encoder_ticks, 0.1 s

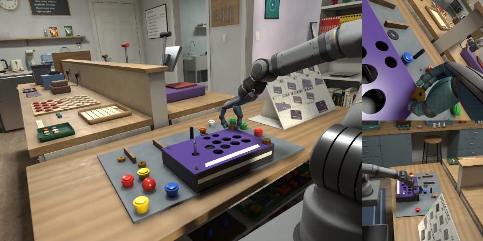R joints 90 45 78 107 -34 34 -22, 500 -142 79, 0 -2 -100, 95 30 -1, 30, tips 13 18 104, 20 61 106, 5 61 105. Torso joints 448. Base. Camera -64 377 358, 83 -47 -31, -51 -86 -6
3071,2558,2940,3263,1664,2440,1796,30,13,18,104,20,61,106,5,61,105,448,0,0,2048

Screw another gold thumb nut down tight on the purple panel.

2990,2783,3003,3059,1665,2747,1395,31,13,18,104,20,61,106,6,61,106,448,0,0,2048
